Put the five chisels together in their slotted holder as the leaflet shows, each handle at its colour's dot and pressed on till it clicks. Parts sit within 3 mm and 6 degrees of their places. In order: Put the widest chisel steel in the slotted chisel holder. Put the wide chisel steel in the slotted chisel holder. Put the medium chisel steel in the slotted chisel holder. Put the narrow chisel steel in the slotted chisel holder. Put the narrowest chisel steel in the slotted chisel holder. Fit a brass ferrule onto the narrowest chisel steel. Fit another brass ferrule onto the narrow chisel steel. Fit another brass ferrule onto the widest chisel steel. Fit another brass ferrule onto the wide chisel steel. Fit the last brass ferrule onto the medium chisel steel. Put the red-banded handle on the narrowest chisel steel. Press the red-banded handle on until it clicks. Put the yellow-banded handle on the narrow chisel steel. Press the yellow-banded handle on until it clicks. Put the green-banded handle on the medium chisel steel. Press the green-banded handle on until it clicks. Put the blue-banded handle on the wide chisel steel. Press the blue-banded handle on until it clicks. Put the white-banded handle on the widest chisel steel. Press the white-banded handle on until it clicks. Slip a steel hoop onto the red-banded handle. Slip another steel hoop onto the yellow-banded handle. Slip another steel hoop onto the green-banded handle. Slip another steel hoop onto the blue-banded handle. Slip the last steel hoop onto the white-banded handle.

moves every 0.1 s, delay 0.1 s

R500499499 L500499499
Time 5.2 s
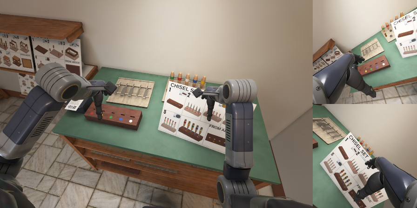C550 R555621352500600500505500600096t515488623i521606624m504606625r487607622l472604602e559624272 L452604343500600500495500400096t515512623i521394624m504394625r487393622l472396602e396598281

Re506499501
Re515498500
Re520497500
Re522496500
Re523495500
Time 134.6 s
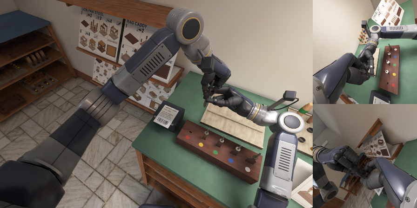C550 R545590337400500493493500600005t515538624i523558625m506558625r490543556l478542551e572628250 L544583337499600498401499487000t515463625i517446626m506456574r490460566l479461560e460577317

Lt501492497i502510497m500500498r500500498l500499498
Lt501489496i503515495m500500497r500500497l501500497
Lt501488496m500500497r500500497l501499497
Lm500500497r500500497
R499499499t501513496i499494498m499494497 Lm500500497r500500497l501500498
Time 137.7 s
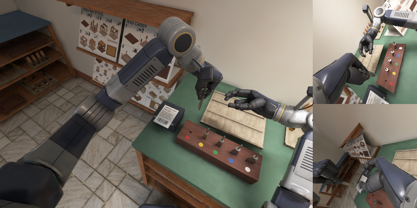C550 R570598340403521509513518598028t515525624i524569625m507569625r490541566l479539559e582624251 L540589337500600498406500467000t516463625i516448626m506455562r490457556l478458551e455584315

R543524505487514483500 L498536499500478500500
R543524505487514483500 L498536498500478500500
R544523505488514483500 L498535498501478500500
R544523506488514483500 L499534498501480499500e499518488
R544523507487514484500 L499531499500482499500
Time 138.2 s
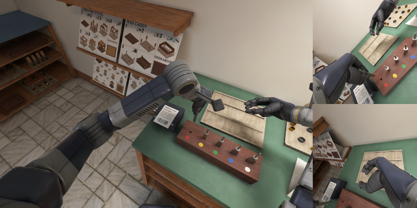C550 R595613343419554524545531583029t515525624i524569625m507569625r490541566l479539559e591620251 L539610337501600498428499431000t516463625i516448626m506455562r490457556l478458551e453598308

R545522507487514483500e517487505 L499523499500486500500
R545521507487515483500e517487506 L499515498500491500500
R547521507488515483500e515486509 L498506499501495500500
R547520508488514483500e514485512 L499501499
R547519508487514483500e514483516
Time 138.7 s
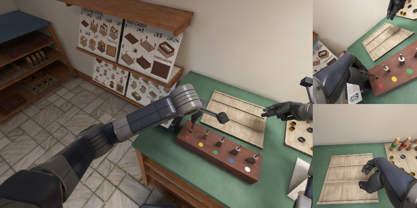C550 R622627347447581525575531559029t515525624i524569625m507569625r490541566l479539559e599613254 L539621337502600499446500416000t516463625i516448626m506455562r490457556l478458551e453603304

R548519508487515483500e513482519
R550518507488515483500e511480521
R551516506488515483500e510477525
R551513505488514484500
R549510503489513485500
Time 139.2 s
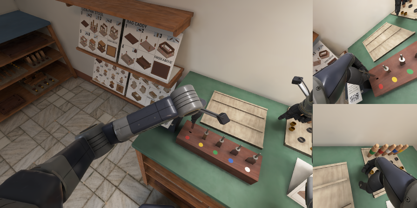C550 R652639350480597513594516529029t515525624i524569625m507569625r490541566l479539559e606602264 L539621337502600499446501416000t516463625i516448626m506455562r490457556l478458551e453603304

R538505500491510487500
R524502499494507491500
R511500499
R502499499500501498500
hold
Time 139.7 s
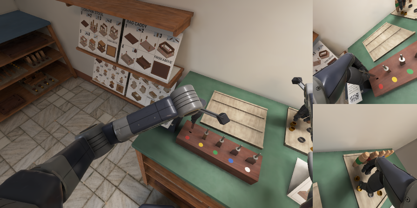C550 R671642350499600500599501512029t515525624i524569625m507569625r490541566l479539559e608592276 L539621337502600499446501416000t516463625i516448626m506455562r490457556l478458551e453603304

hold
hold
L498500499499498501500
R498499499 L497502497498496501500
L498503497498496501500
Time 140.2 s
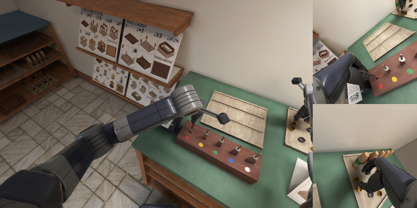C550 R671642350500600500599500512029t515525624i524569625m507569625r490541566l479539559e608592276 L539621337501600499447500415000t516463625i516448626m506455562r490457556l478458551e453603304

L498503497498497501500
L498504498499498501500
L499505499
L499505499
L499505499
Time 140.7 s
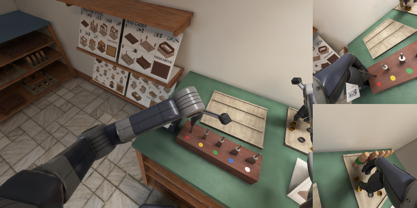C550 R671642350500600500599500512029t515525624i524569625m507569625r490541566l479539559e608592276 L539624336500600496451496413000t516463625i516448626m506455562r490457556l478458551e454604304

L499505499
L499505499
L499505499
L499504499
L499504499
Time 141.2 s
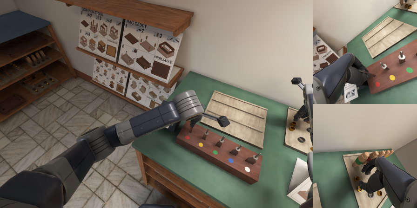C550 R671642350500600500599500512029t515525624i524569625m507569625r490541566l479539559e608592276 L539627336500600496451496413000t516463625i516448626m506455562r490457556l478458551e454605302

L499505499
L499505499
L498505499
L499505499
L499505499
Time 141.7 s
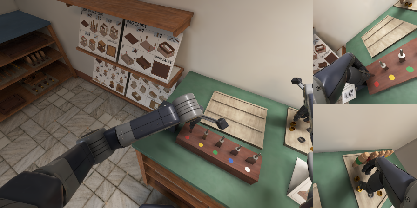C550 R671642350500600500599500512029t515525624i524569625m507569625r490541566l479539559e608592276 L538630336500600496451496413000t516463625i516448626m506455562r490457556l478458551e453606301

L499505499t502487495i502510496
L499504499
L499502499
hold
hold
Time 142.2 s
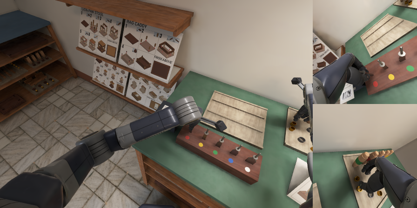C550 R671642350500600500599500512029t515525624i524569625m507569625r490541566l479539559e608592276 L539632336500600496451496413000t515464624i517449625m506455562r490457556l478458551e453608300

L499505499
L499510499t502489497i501506498
L499511499t500496499i500502499
L499510498t500501500i500499500
L499506498t500502500i500498501
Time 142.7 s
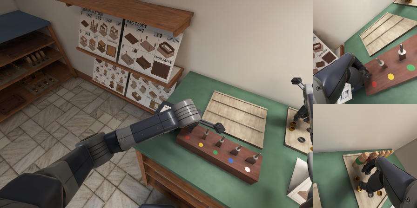C550 R671642350500600500599500512029t515525624i524569625m507569625r490541566l479539559e608592276 L539636336500600496451496413000t516465625i517449625m506455562r490457556l478458551e452609299

Lt500503500i499496501
Lt500504500i499495501
Lt500511500i498482501m500501505r500502503l501502502
Lt500511500i498481498m500502507r500501503l501503503
L499497500t500506500i498482499m500501508r500502507l500502505
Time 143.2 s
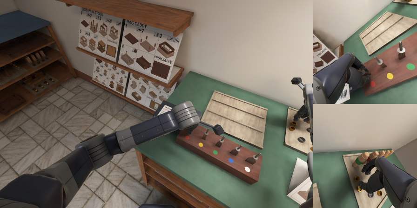C550 R671642350500600500599500512029t515525624i524569625m507569625r490541566l479539559e608592276 L539638336500600496451496413007t515471625i516443627m506455563r490458557l478459552e452610298

L499488500t500500499i500495499m500500505r500501505e501493507
L499476499t500498500i500501500m500500505r500500504l500500503e503488511
L499465499i500504500m500500502r500500502
L499459499m500500502r500500502l501500502
L494465499500499500500
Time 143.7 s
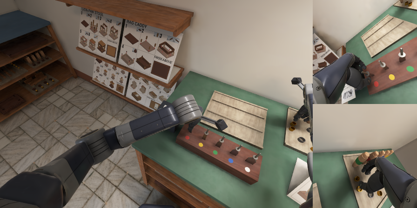C550 R671642350500600500599500512029t515525624i524569625m507569625r490541566l479539559e608592276 L538628336500600496451497413017t515476624i515430626m506457573r490459564l478461557e453606302

L485476500501497501500r500500502l500500502
L470486502502494501500l500500501
L456493503503492501500e474507496
L449496502503490501500e469510492
L447496502503489501500e470511488
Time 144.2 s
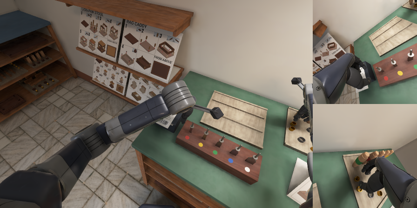C550 R671642350500600500599500512029t515525624i524569625m507569625r490541566l479539559e608592276 L526616337499600499458499409017t515475625i515431626m506457574r490459566l478461559e448604304

L447496502502489501500e471511486
L447497503502489501500e472511484
L447497503502489501500e473510482
L447496502501489500500e475509481
L447495502501488500500e477508481
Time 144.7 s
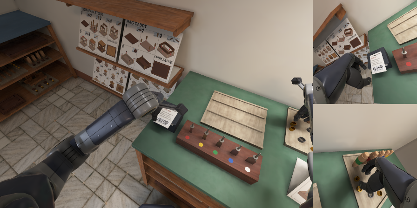C550 R671642350500600500599500512029t515525624i524569625m507569625r490541566l479539559e608592276 L498615339498600504478503402017t515475625i515431626m506457574r490459566l479461559e431610295

L447495502501488500500e479507481
L448495502500488500500e481506481
L448495502500488500500e483504482
L447495502500487500500e484503482
L447494502500487500500e485502484
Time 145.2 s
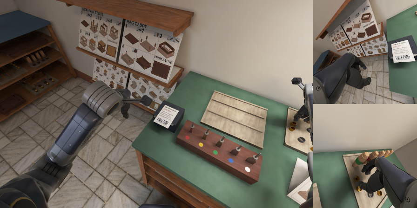C550 R671642350500600500599500512029t515525624i524569625m507569625r490541566l479539559e608592276 L469612341499600504501504400017t515475625i515431626m506457574r490459566l479461559e420615284

L447494501499487499500e486501486
L448494500498487499500e487499488
L448494500498486499500e488498490
L450495500498487499500e488497492
L461497499498490500500e490497494
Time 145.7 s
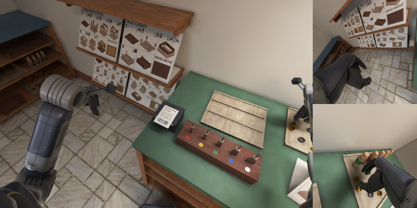C550 R671642350500600500599500512029t515525624i524569625m507569625r490541566l479539559e608592276 L441609342500600502526502404017t515475625i515431626m506457574r490459566l479461559e412615276

L473498498499493500500
L487499498500496500500
L496499499
hold
hold
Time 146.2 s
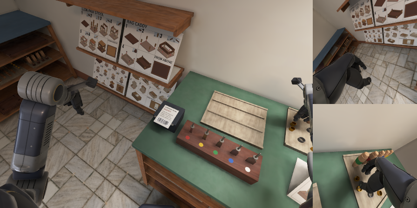C549 R671642350500600500599500512029t515525624i524569625m507569625r490541566l479539559e608592276 L428608342500600500537500407017t515475625i515431626m506457574r490459566l479461559e410615273

hold
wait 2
R499505500
R500512500
R500517500
R499518500
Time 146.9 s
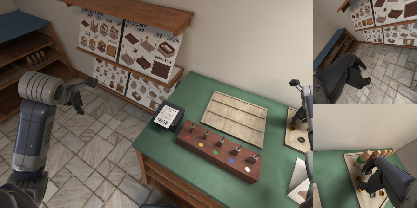C549 R671646351500600500599500512029t515525624i524569625m507569625r490541566l479539559e607592277 L428608342500600500537500407017t515475625i515431626m506457574r490459566l479461559e410614274

R499516499
R499512499
R499506499500500500500
hold
hold
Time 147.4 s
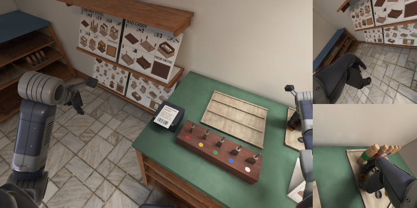C550 R671653351500600500599500512029t515525624i524569625m507569625r490541566l479539559e606593279 L428608342500600500537500407017t515475625i515431626m506457574r490459566l479461559e410614273

Rt500504500i500497500m500497500
Rm500496500
Rt500504500i500497500m500496500
Rt500504500i500497500m500496500
Ri500497500m500496500
Rt500503500i500497500
Rt499500500i500501500m499500500
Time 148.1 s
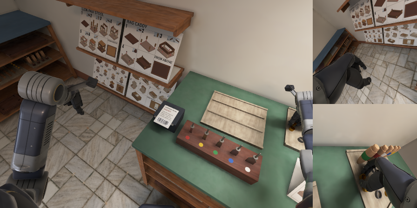C550 R671653351500600500599500512017t515531624i524564625m507563625r490541566l479539559e606593279 L428608342500600500537500407017t515475625i515431626m506457574r490459566l479461559e410614274

Rt500506498i500498499m500498499r500500499l500500499
Rt501512496i499495499m500495498r500500497l500500497
Rt501512497m500494498
Ri499495499r500500497l501500497
Ri499494498m499494498r500500497l501501498
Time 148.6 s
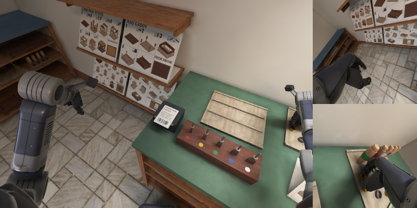C550 R671653351500600500599500512013t516534623i523563625m506561625r490541563l479539557e606593279 L428608342500600500537500407017t515475625i515431626m506457574r490459566l479461559e410614274

R499497499t501511497i499493498m500493498l501501498
R498492499t501512496r500500497l500500498
R496486498501498499500l500500498
R487484497503493497500t501513496r500501497l500500498
R478484496505488495500m499493497l500501498e503524466
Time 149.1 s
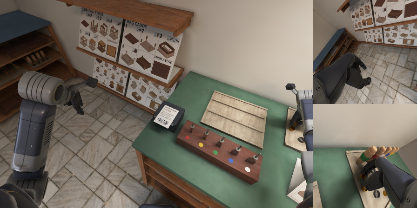C550 R671650351501600500599499513012t516534624i523562625m507561625r490540559l479540554e606594277 L428608342500600500537500407017t515475625i515431626m506457574r490459566l479461559e409614273

R471484495506485494500i499493498
R467483495506483494500r499501498l500501499
R465483495505482494500
R464483495503482494500
R463483496502482495500e492513477
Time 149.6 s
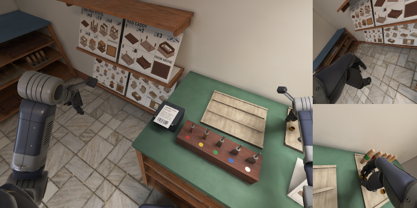C549 R656640349510599512591486540012t516534624i524562625m506560625r490542556l478541551e604608258 L428608342500600500537500407017t515475625i515431626m506457574r490459566l479461559e409614274

R462483496502482495500e493510479
R461482495501482495500e494509482
R460482495499481496500e496506486
R459482496497481497500e499502490
R459483496496482498500e501499494
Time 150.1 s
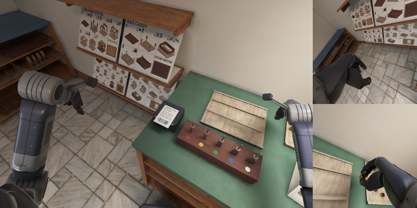C549 R635631348515597518570476567012t515534624i524562625m506560625r490542556l478541551e600614246 L428608342500600500537500407017t515475625i515431626m506457574r490459566l479461559e410614274

R459483496496482499500e505496497
R459483496495482500500
R459482496493482501500
R459483496492482502500
R460484496492483503500
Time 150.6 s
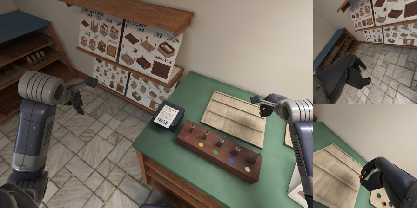C549 R612622346512598514542482589012t516534624i524562625m506560625r490542556l478541551e603612246 L428608342500600500537500407017t515475625i515431626m506457574r490459566l479461559e410614274

R461485497492484505500e514483518
R463486497492486506500t500513496r500501500e513482520
R463487497492488505500e508485521
R458487496495493503500e502490522
R452487494e497495524
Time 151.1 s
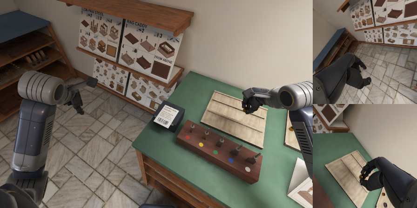C549 R590614344501600501516499599012t515534624i524562625m506560625r490543556l478541551e609604255 L428608342500600500537500407017t515475625i515431626m506457574r490459566l479461559e410614274

R447488493e495497526
R446490493e491496530
R446495492e488497530
R446501490e484500529
R449508488e481503524
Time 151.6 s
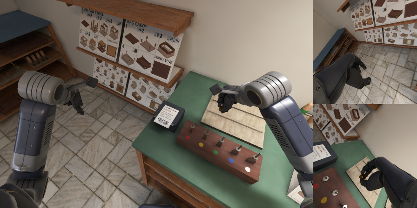C549 R562609341501600500514500599012t515534624i524562625m506560625r490543556l478541551e605602270 L428608342500600500537500407017t515475625i515431626m506457574r490459566l479461559e410614274

R453514487e480507518
R464515488e484508511
R477513490e489507505
R489507494e495504501
R497502498
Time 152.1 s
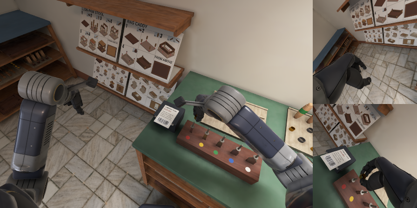C549 R540616335501600500515500599012t515534624i524562625m506560625r490543556l478541551e596605278 L429608342500600500537500407017t515475625i515431626m506457574r490459566l479461559e410614274

hold
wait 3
R501499499
R502499499
hold
hold
